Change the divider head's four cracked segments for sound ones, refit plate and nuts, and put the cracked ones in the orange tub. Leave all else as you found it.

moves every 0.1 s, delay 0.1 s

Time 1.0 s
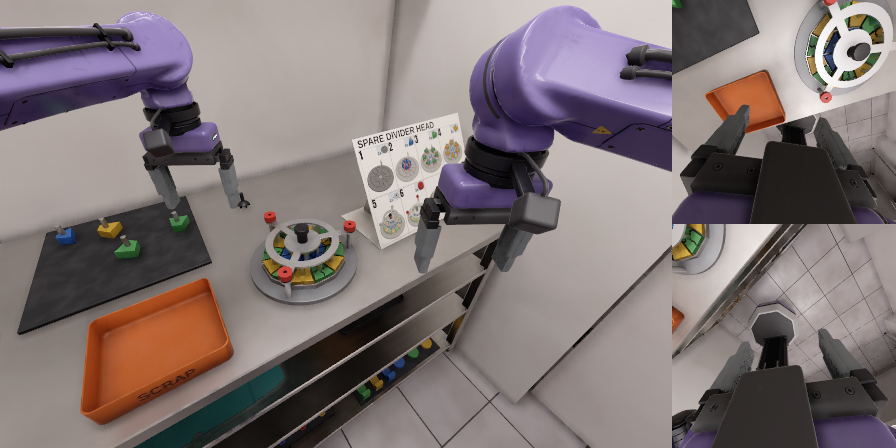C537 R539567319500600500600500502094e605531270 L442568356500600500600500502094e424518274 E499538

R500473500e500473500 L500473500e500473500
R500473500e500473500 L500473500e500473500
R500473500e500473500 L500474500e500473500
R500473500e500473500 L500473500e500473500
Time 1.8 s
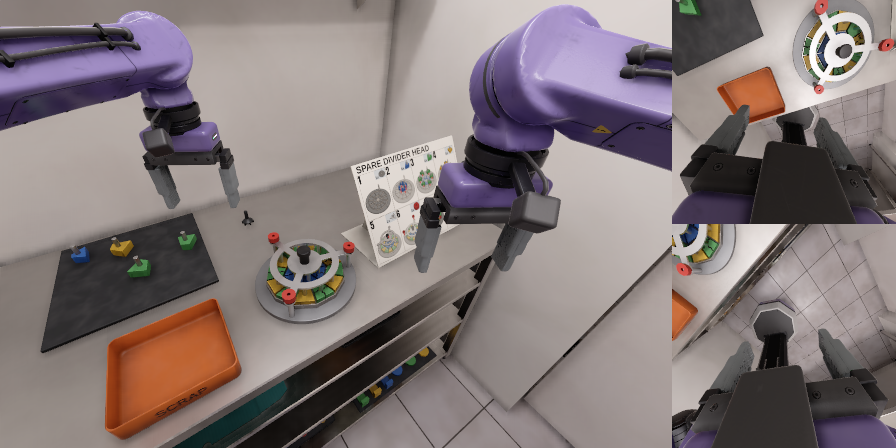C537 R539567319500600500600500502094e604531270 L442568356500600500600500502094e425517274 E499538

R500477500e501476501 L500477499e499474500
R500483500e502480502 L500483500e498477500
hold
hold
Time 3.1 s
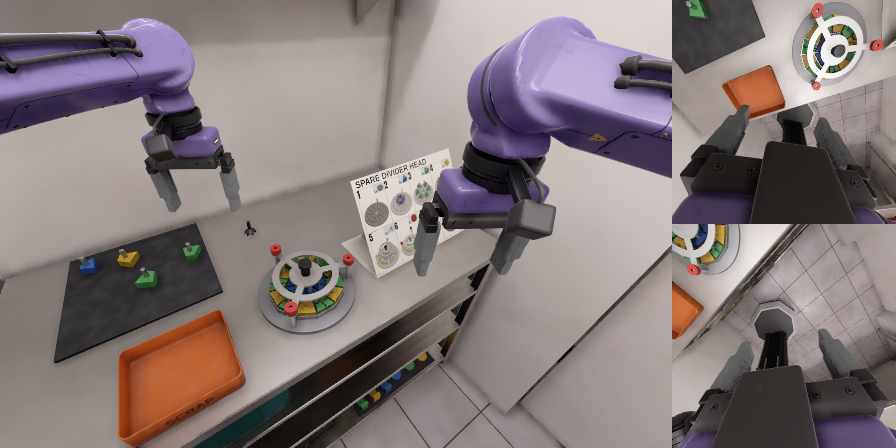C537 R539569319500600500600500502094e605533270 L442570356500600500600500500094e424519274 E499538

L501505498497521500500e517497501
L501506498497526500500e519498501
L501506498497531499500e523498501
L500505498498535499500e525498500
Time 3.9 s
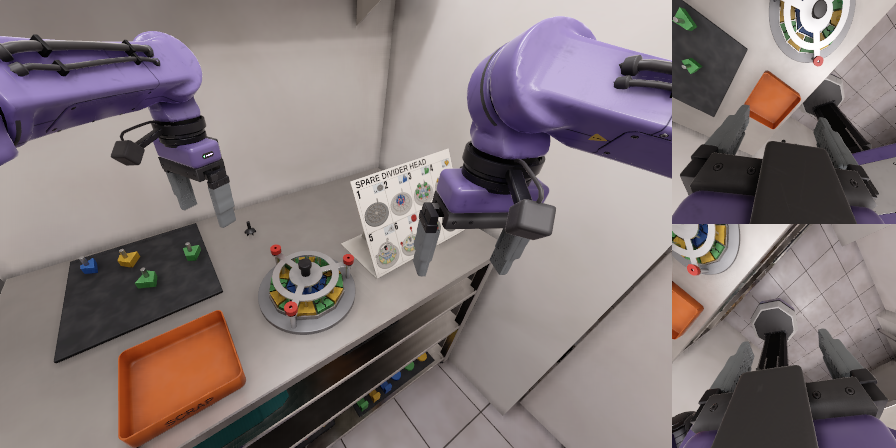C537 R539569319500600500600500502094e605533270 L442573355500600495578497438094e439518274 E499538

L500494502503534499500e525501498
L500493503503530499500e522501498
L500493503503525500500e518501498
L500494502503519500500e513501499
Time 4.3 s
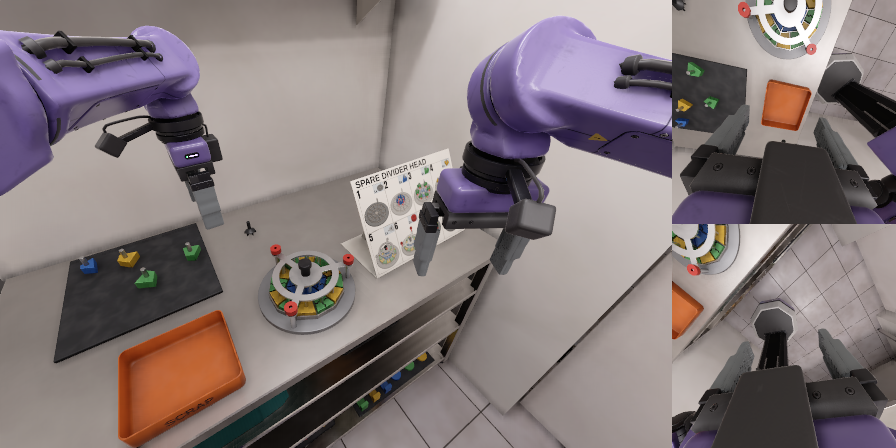C537 R539569319500600500600500502094e605533270 L442571356500600498549498413094e447518274 E499538

L500497501502512500500e509501499
L500498500501506500500
hold
hold
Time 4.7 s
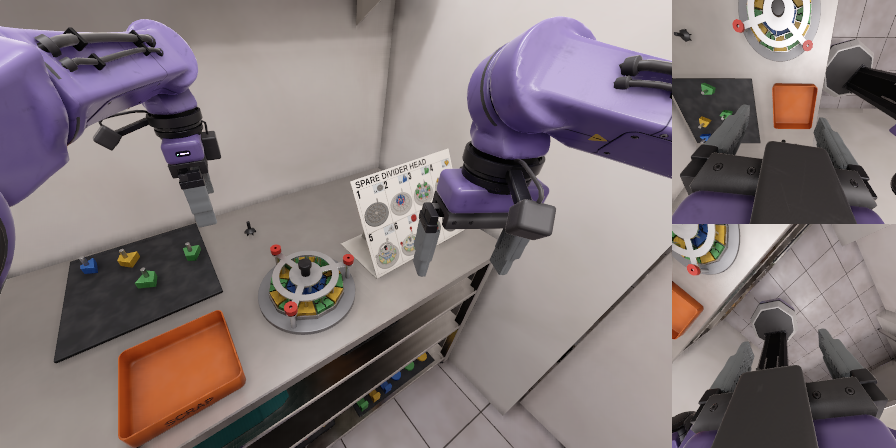C537 R539569319500600500600500502094e605533270 L442570357500600500536500407094e449518273 E499538

L500500500
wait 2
B500500498
B500500490
B500500479
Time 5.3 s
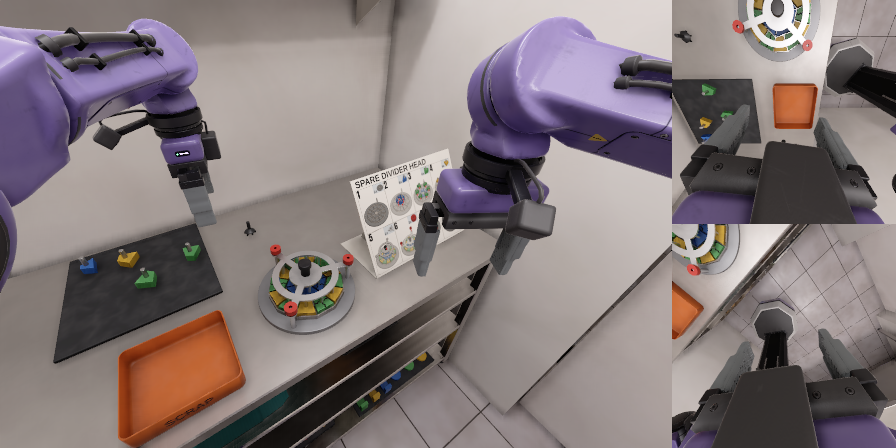C537 R539569319500600500600500502094e605533270 L442570357500600500536500407094e449518273 E499538

B500500466
R502500499 L502499500 B500500456
L503499500 B500500446
R502500499 B500500438
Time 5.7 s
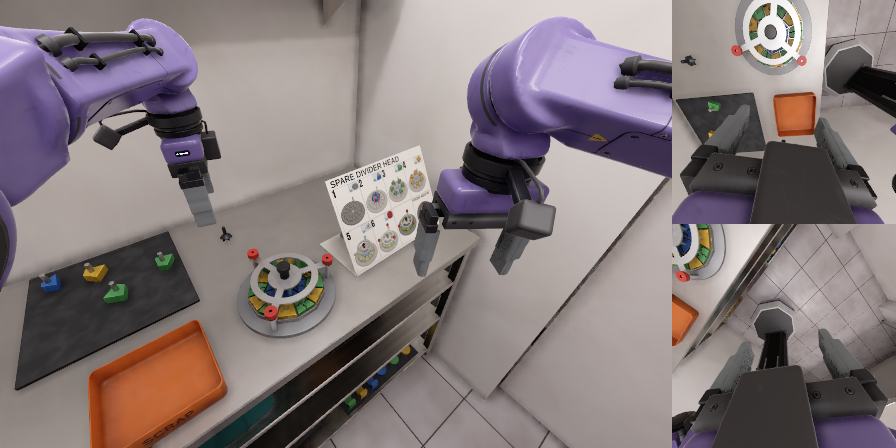C537 R539569318500600500600500502094e605533270 L442570357500600500536500407094e449518273 E499538

L501500500 B500500431
L501500500 B500500425
B500500420
B500500417
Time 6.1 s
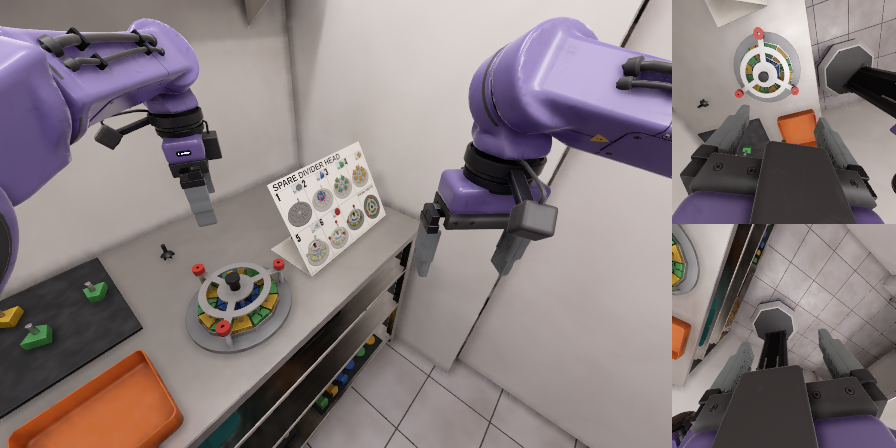C537 R539569318500600500600500502094e605533270 L442570357500600500536500407094e449518273 E499538

B500500417
B500500418
B500500420
B500500423
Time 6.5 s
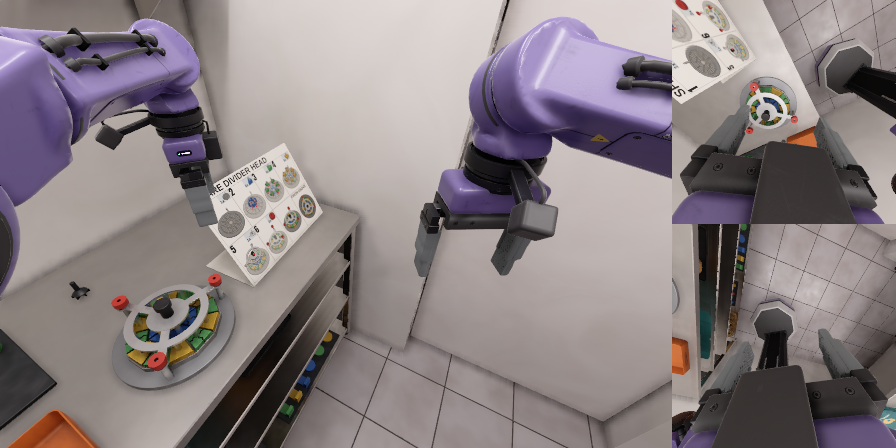C537 R539569318500600500600500502094e605533270 L442570357500600500536500407094e449518273 E499538

B500500428
B500500435
B500500444
B500500454
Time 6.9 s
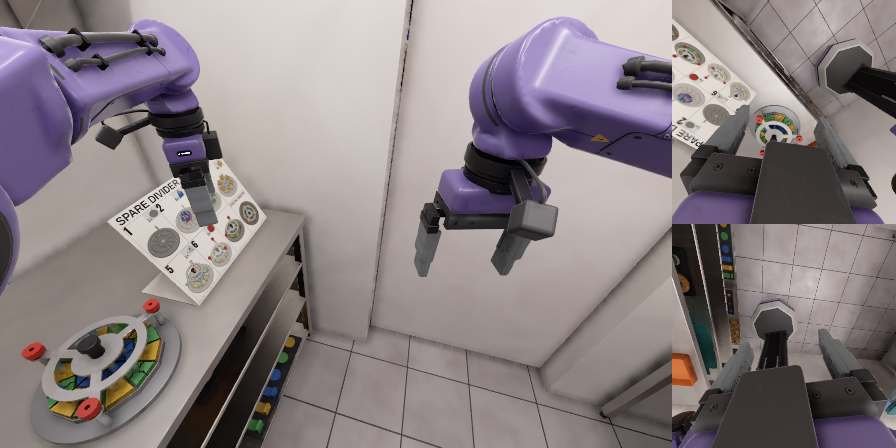C537 R539569318500600500600500502094e604533272 L442570357500600500536500407094e448518272 E499538

L498500500 B500500464
B500500475
R498500500 L498500500 B500500486
L498500499
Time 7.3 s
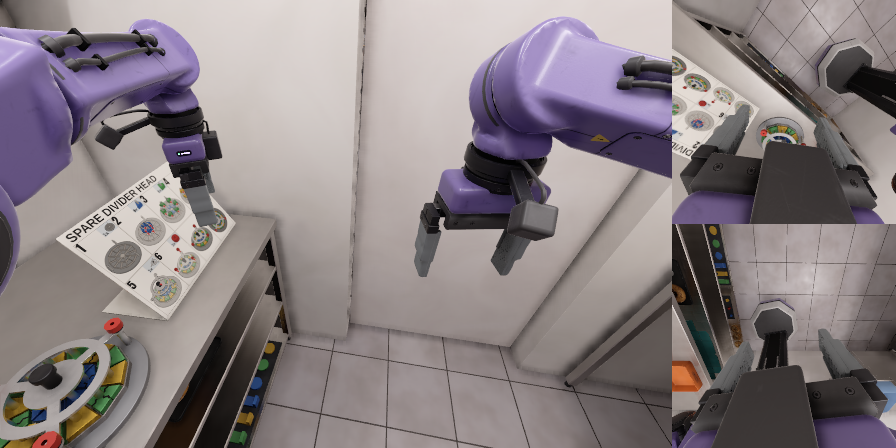C537 R539569318500600500600500502094e605533270 L442570357500600500536500407094e449518273 E499538

hold
hold
hold
hold
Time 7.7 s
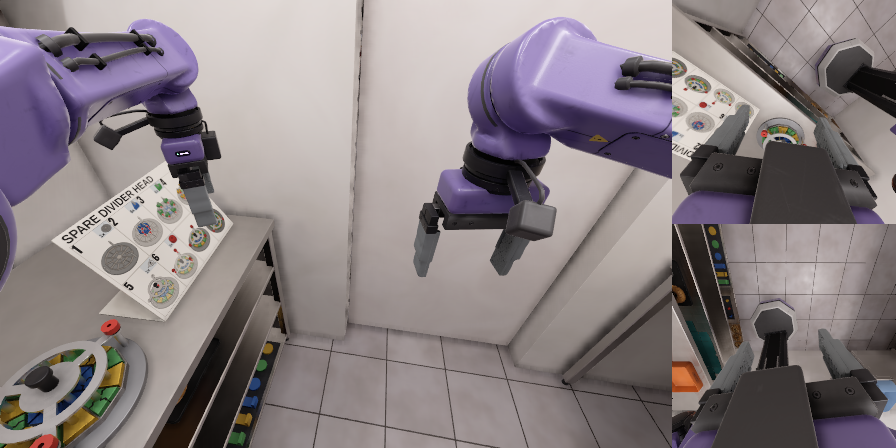C537 R539569318500600500600500502094e605533270 L442570357500600500536500407094e449518273 E499538

L500500500
hold
hold
E508502
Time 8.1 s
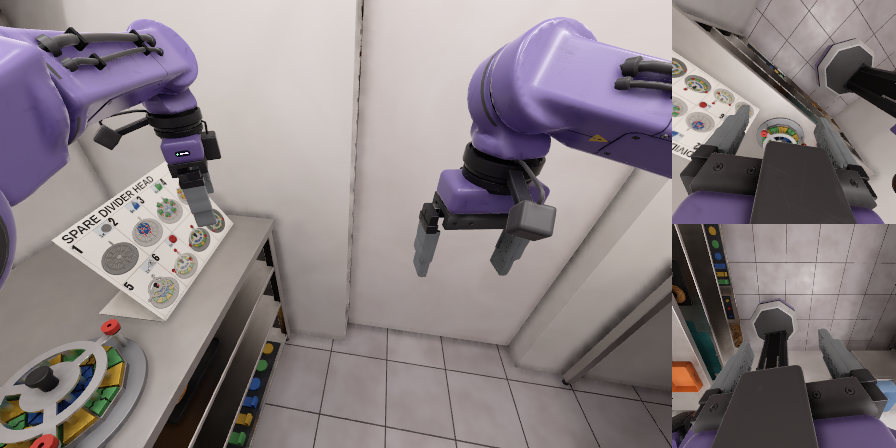C537 R539569318500600500600500502094e605533270 L442570357500600500536500407094e449518273 E499538

E530506
E563512
E597519
E624524
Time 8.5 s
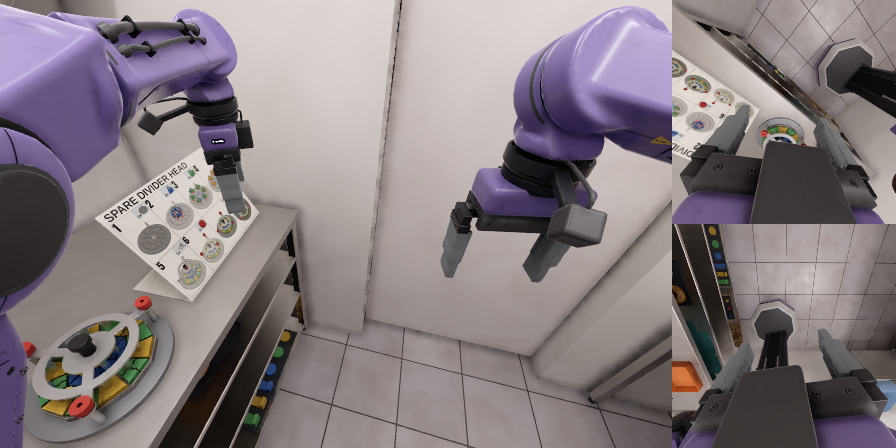C540 R555569309500600500598500482094e610532248 L468570366500600500517500401094e458518282 E510540

E638527
E636526
E618523
E586517
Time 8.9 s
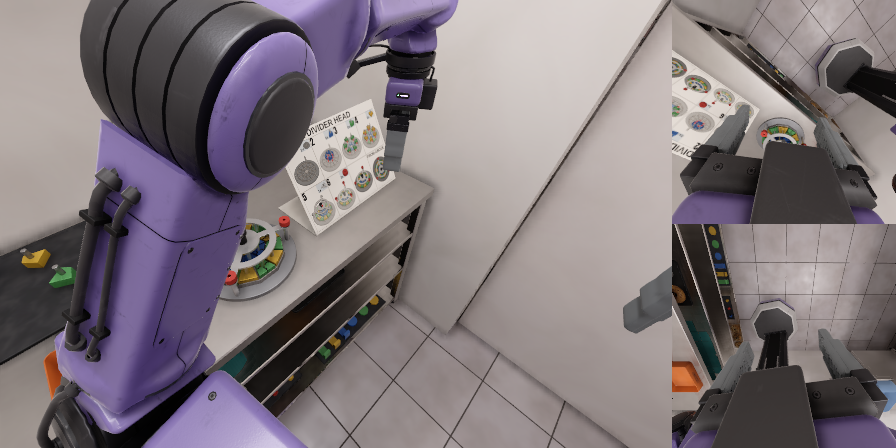C546 R586567268500600500574500432094e601530187 L542568363500600500462500408094e490516297 E542546

hold
hold
hold
hold
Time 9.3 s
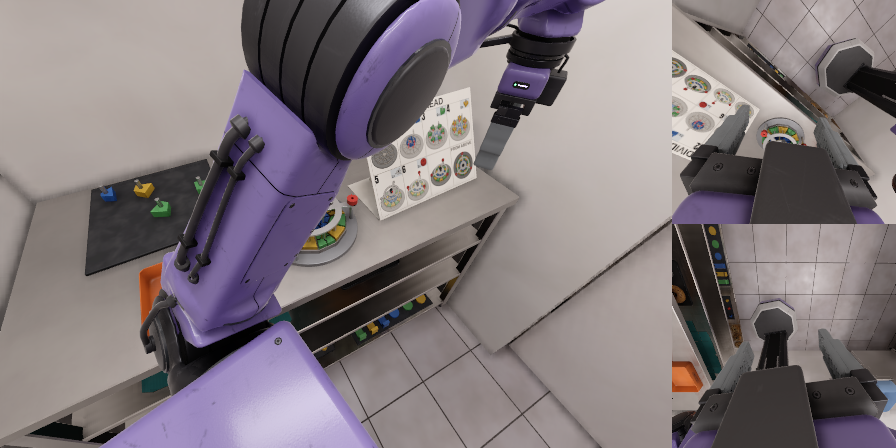C548 R591566253500600500561500421094e592530171 L563567354500600500447500415094e500515298 E552548

hold
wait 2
L493504503500501500500
L485508508500503500495
L471516517500505500500
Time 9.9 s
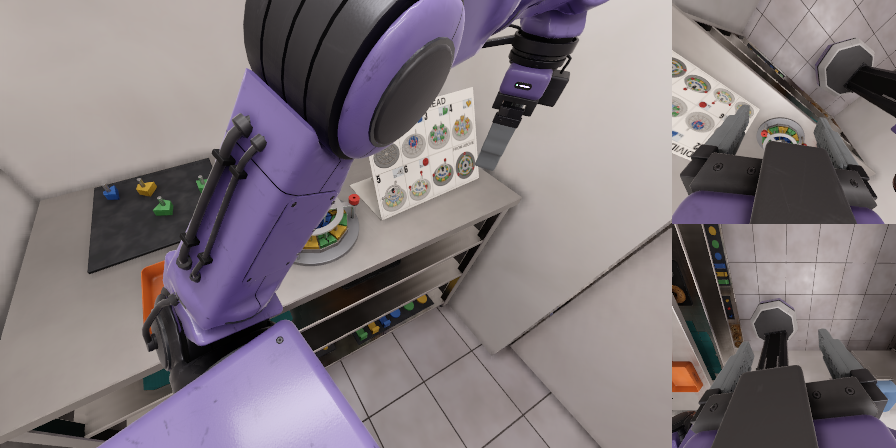C548 R591566253500600500561500421094e591530171 L562569354500600500446500416089e500515298 E552548

L460522523500507500496
L451527528500508500500
L448529530500509500496e480492507
L447529531500509500500e481494509
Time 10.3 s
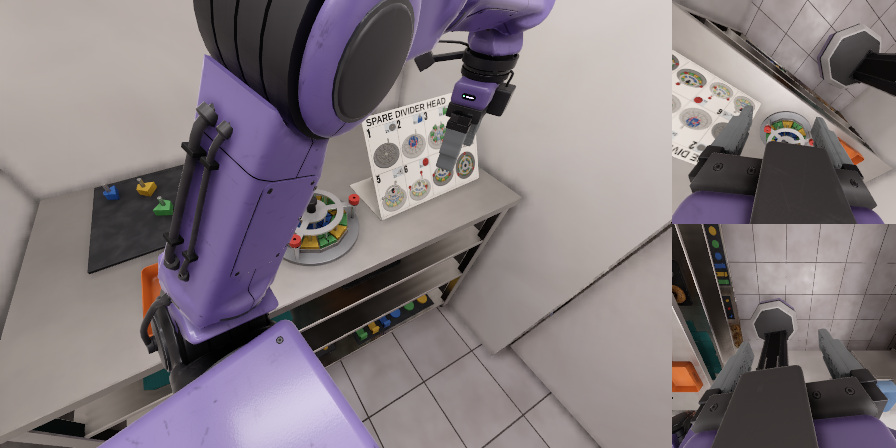C548 R591566253500600500561500421094e591530171 L547577363500600500438500421081e493512300 E552548

L447529530501509500496
L447529530501509500500
L447530530501509500496
L447530531500509501500
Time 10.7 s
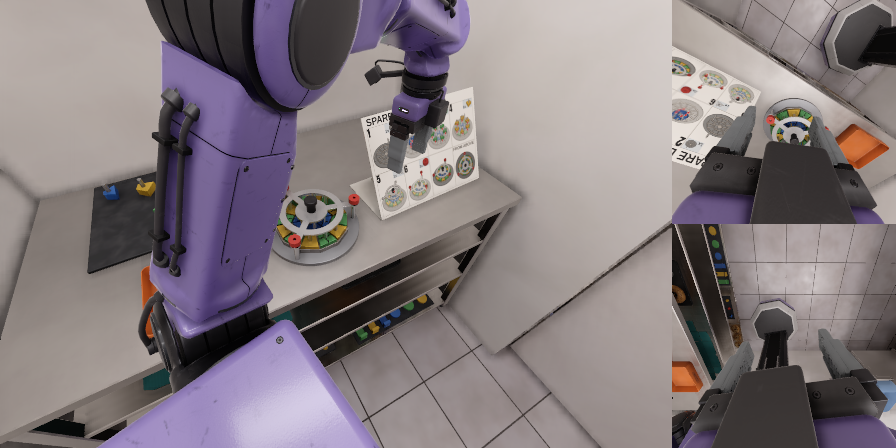C548 R591566253500600500561500421094e591530171 L530587373501600500430500428073e486510305 E552548

L447530531500509501496
L447530531500509501500e481503524
L447530530501508500496e480504524
L447529530501508500500e480506525
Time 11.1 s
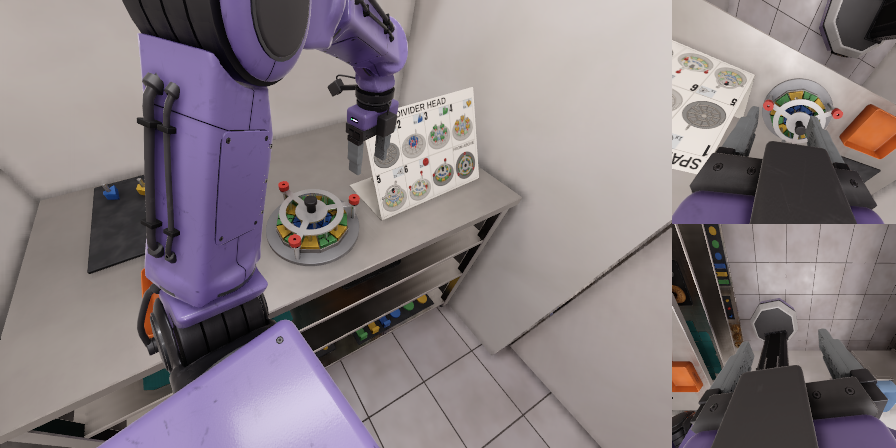C548 R591566253500600500561500421094e591530171 L512597384500600499423500436065e479511313 E552548

L447529530501509500496
L447530531501509500500
L447530531501509500496
L447530531501509501500
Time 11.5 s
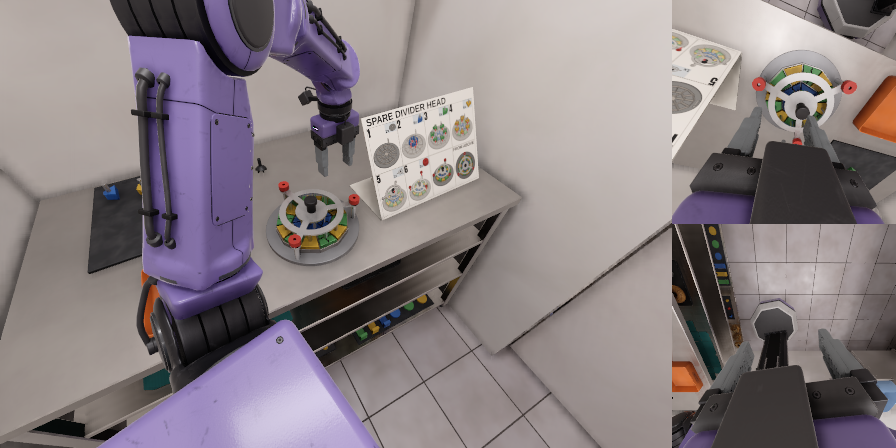C548 R591566253500600500561500421094e591530171 L494607394501600500417500444057e471514323 E552548

L447529531501509501496
L447529531501509501500
L447529531500508500497
L447529531500508500500e476525528
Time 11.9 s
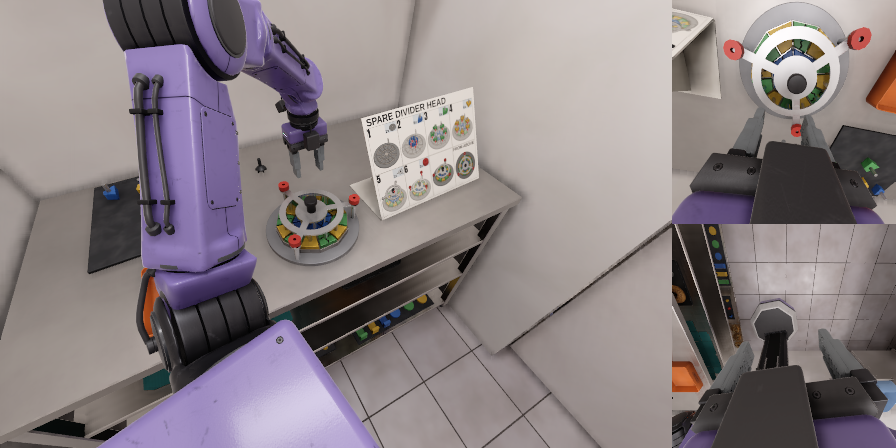C548 R591566253500600500561500421094e591530171 L477617404500600500411500454050e462521333 E552548

L450528529500508500500
L459523524501507500500
L469517518501505501500
L482509511
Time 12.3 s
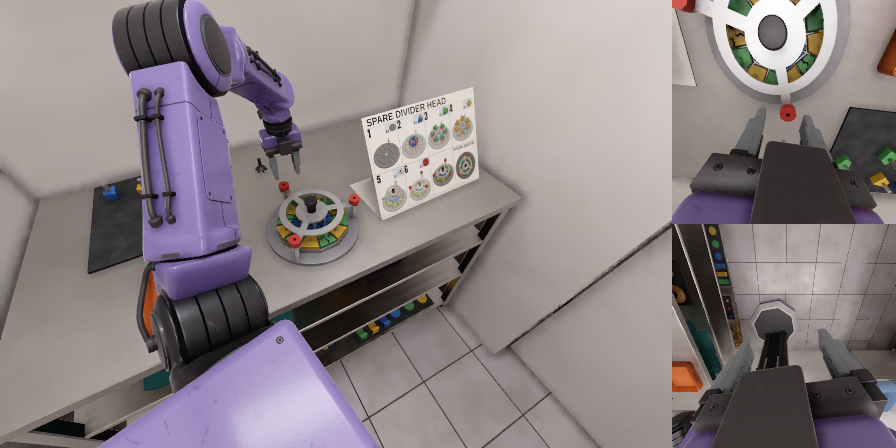C548 R591566253500600500561500421094e592530170 L462625413501600499408500461050e455529340 E552548

L492503505501501501497
L498500502501500500497
hold
hold
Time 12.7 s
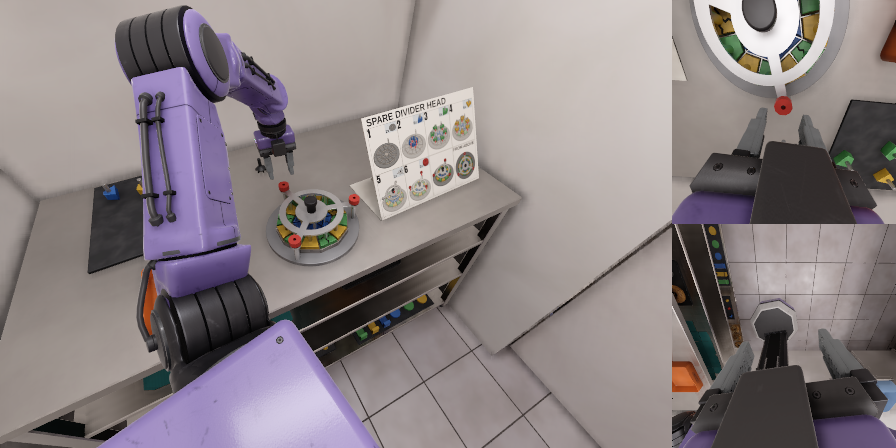C548 R591566253500600500561500421094e591530171 L460626414500600500407500462047e454530341 E552548

hold
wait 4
L500505500
L500511500500499500500
L500521500500497500500
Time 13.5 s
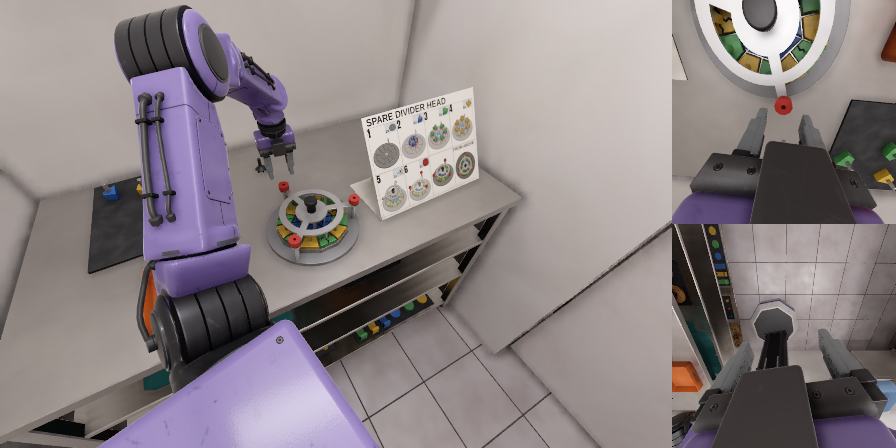C548 R591566253500600500561500421094e591530171 L460627414500600500407500462047e454531342 E552548

L501528500500496500497
L501530500500496500500
L501526500500497500500
L500517500
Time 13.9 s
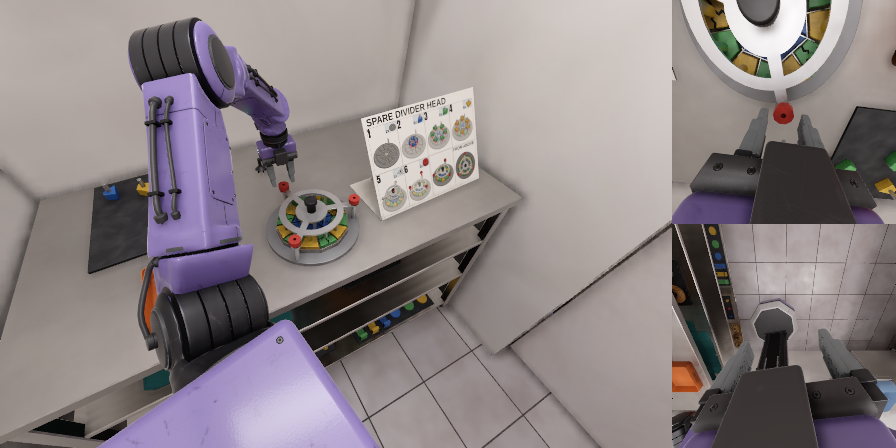C548 R591566253500600500561500421094e591530171 L460636414500600500409500458044e455535345 E552548

L500510499
hold
hold
hold
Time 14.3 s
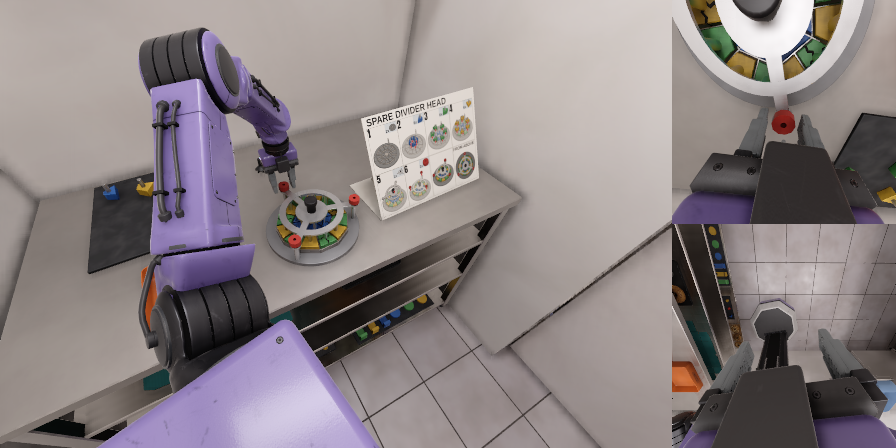C548 R591566253500600500561500421094e591530171 L460639414500600500410500457044e455536346 E552548

L500500500500500500460
L500500500500500500460
L500500500500500500470
hold
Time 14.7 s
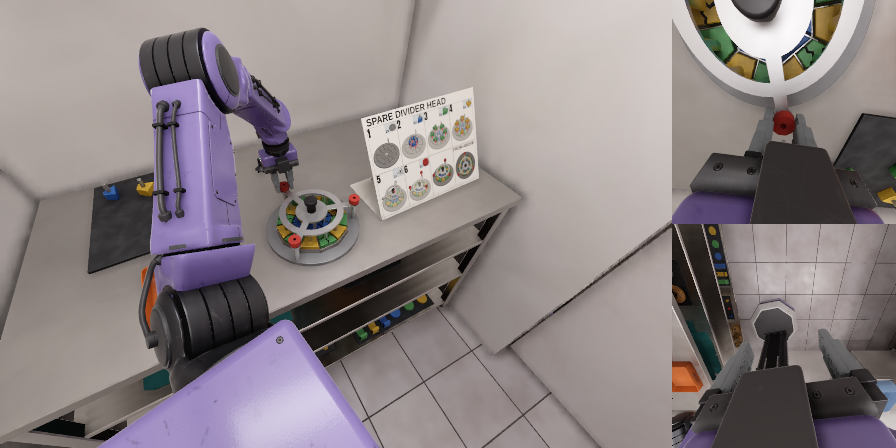C548 R591566253500600500561500421094e591530171 L460640414500600500410500457030e455536346 E552548

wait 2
L500500500500476500500
L500500500500452500500
L500500500500433500500
L500500500500427500500
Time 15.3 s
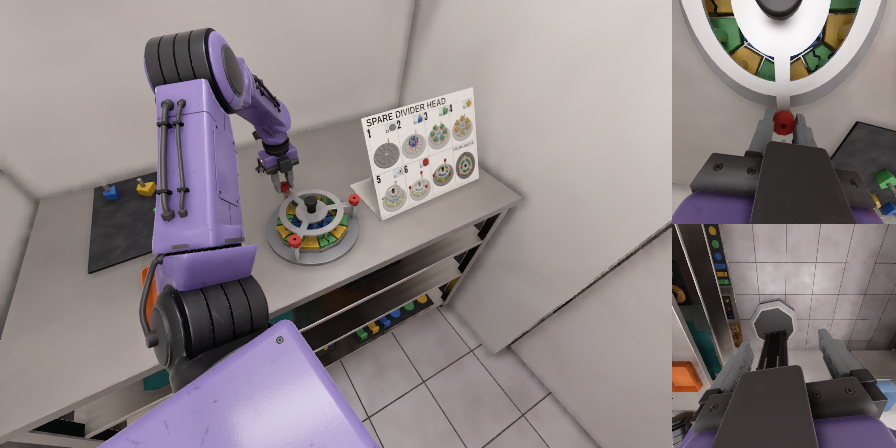C548 R591566253500600500561500421094e592530171 L461640414500600500427500431030e460536346 E552548

L500499500500426500500e532501501
L499499500500426500500
L499499500500426500500
L499499500500426500500
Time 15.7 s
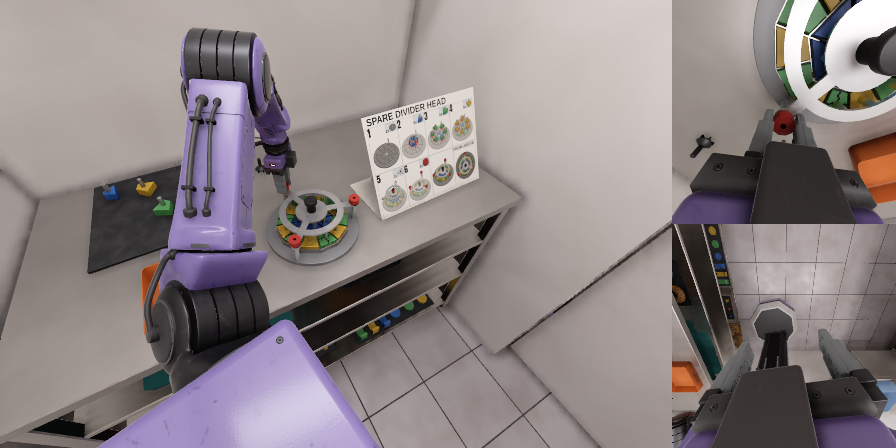C548 R591566253500600500561500421094e591530171 L461639414500600500504500400030e469536346 E552548

L499499500500426500500
L499499500500426500500e527508501
L499499500500426500500
L500499499500426500500
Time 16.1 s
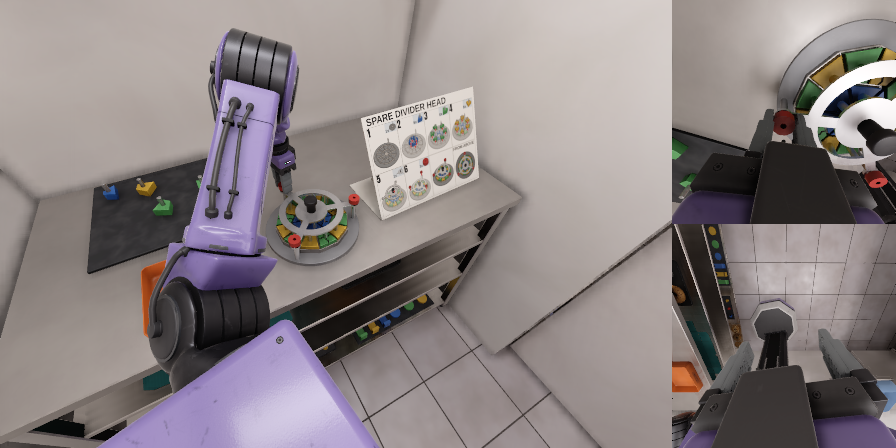C548 R591566253500600500561500421094e591530171 L460639414500600500579500438030e478538346 E552548

L500499499499426500500
L500499499499426500500
L500499499499426500500e518511501
L500499499500427500500
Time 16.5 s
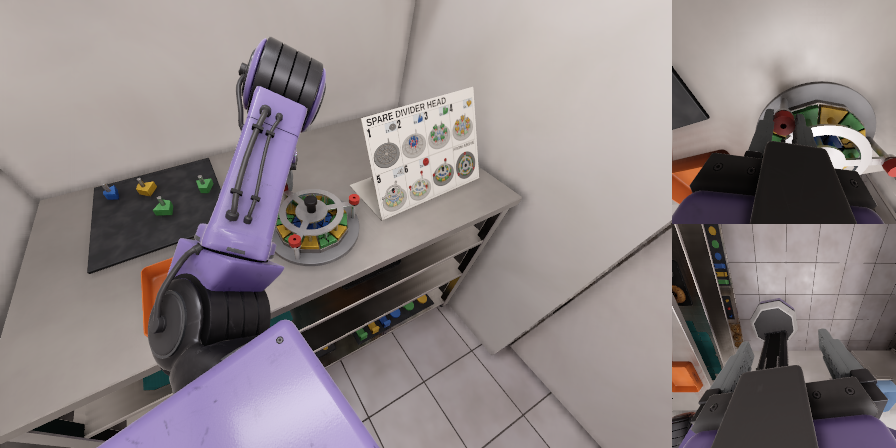C548 R591566253500600500561500421094e591530170 L461639414500600500598500520030e484541346 E552548

L500499499500427500500
L500499499500426500500
L500499499500426500500e513510501
L500499499500426500500
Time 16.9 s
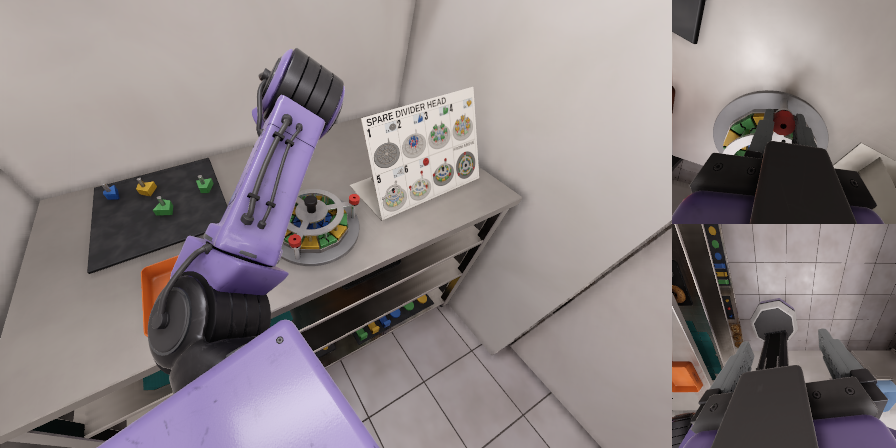C548 R591566253500600500561500421094e591530170 L460639414500600500549500587030e489544346 E552548

L500499500500426500500
L500499500500426500500e510509500
L500499500500426499500
L500499500500430500500
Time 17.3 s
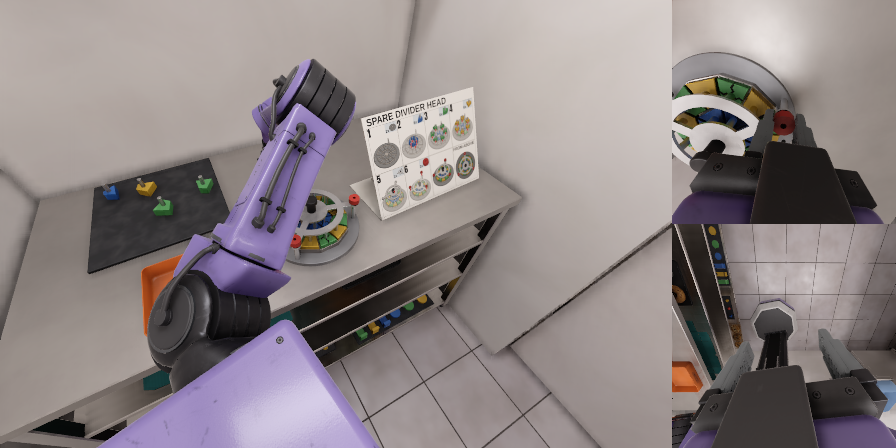C548 R591566253500600500561500421094e591530171 L460639414500600500477500597030e492546346 E552548

L500499500500450500500
L500499500500473500500
hold
hold
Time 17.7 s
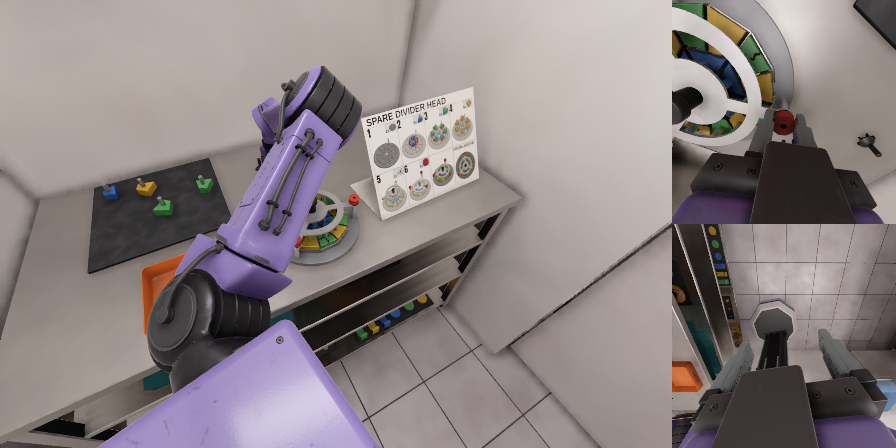C548 R591566253500600500561500421094e591530171 L460639414500600499423500563030e494548346 E552548

hold
hold
L500499500500499500510
hold
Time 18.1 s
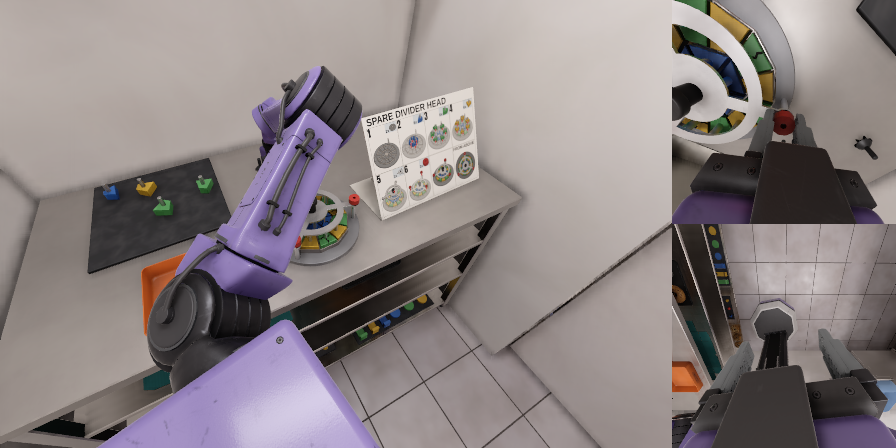C548 R591566253500600500561500421094e591530171 L460639414500600500422500563040e493548346 E552548

hold
hold
L500500500500513500500e501501500
L500500500500536500500
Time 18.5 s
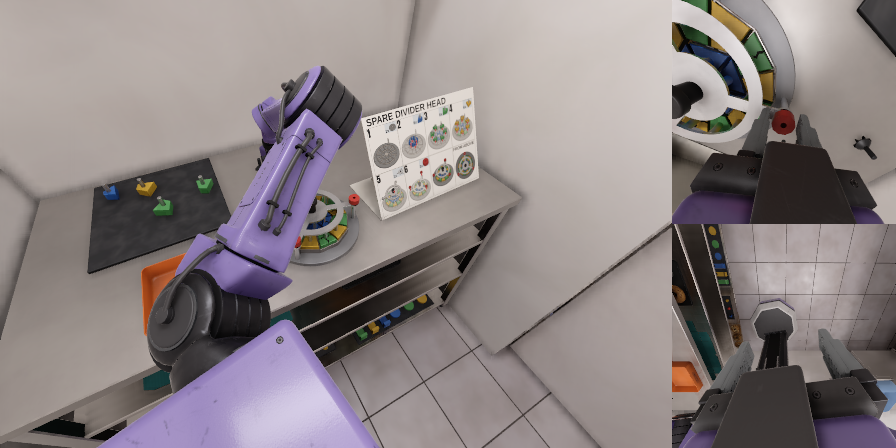C548 R591566253500600500561500421094e591530171 L460639414500600500423500564040e493548346 E552548

L500500500500558500500e496496500
L500500500500569500500
L500500499500573500500e492493500
L500500499500574500500
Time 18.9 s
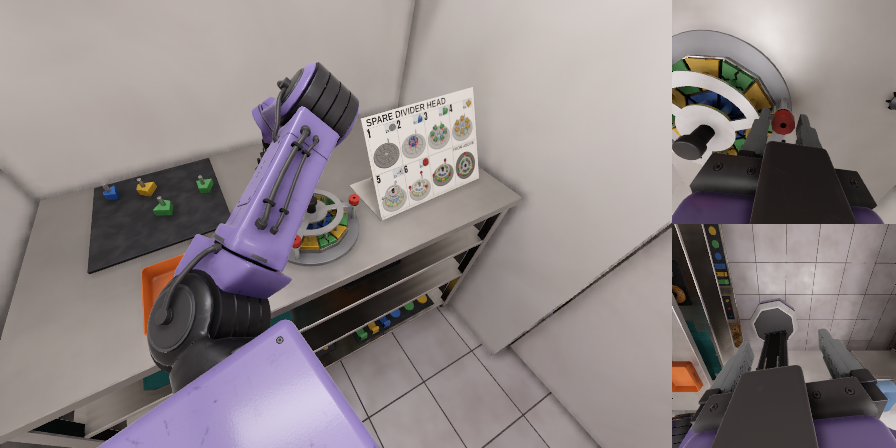C548 R591566253500600500561500421094e591530171 L460639414500600500484500599040e492546346 E552548

L500500500500574500500e491493500
L500500500500574500500
L500500500500574500500
L500500500500574500500e487491500
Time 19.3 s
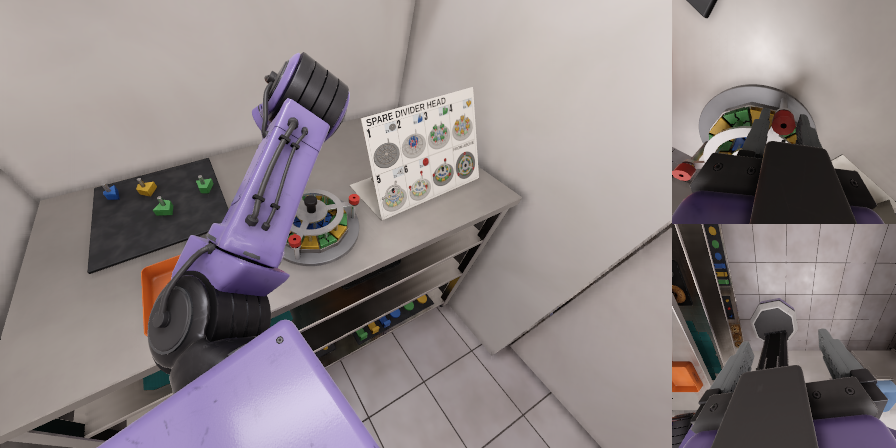C548 R591566253500600500561500421094e591530171 L460639414500600500564500576040e488543346 E552548

L500499500500574500500
L500499500500574500500
L500499500500574500500
L500500500500574500500e483492500
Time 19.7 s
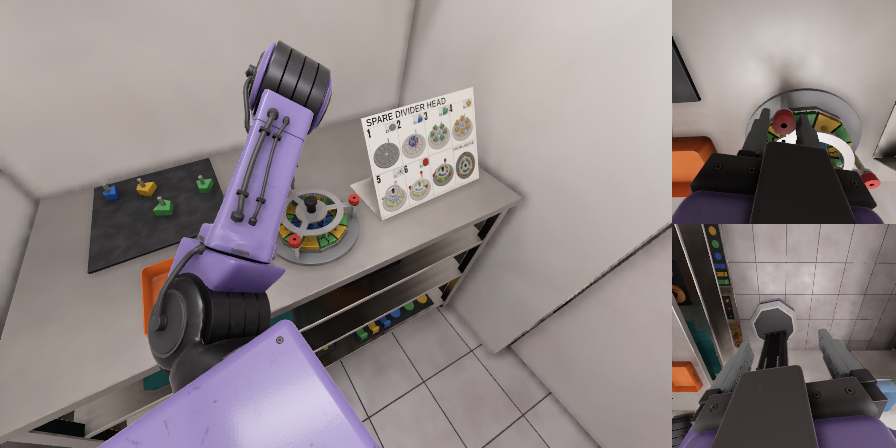C548 R591566253500600500561500421094e591530171 L460639414500600500600500501040e482540346 E552548

L500500500500574501500
L500500500500574501500
L501500500500574500500
L500500499500574500500
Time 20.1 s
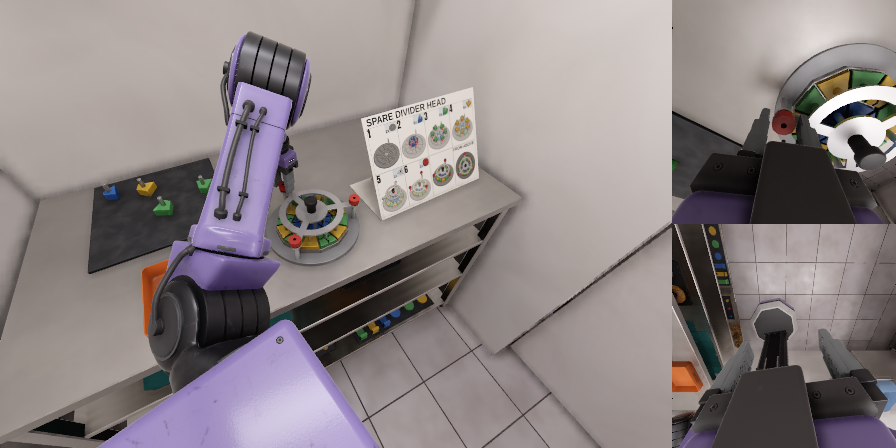C548 R591567253500600500561500421094e591530171 L460639414500600500566500425040e476537346 E552548

L500500500500574500500e476495499
L500500500500574500500
L500500500500574500500
L500499500500574500500
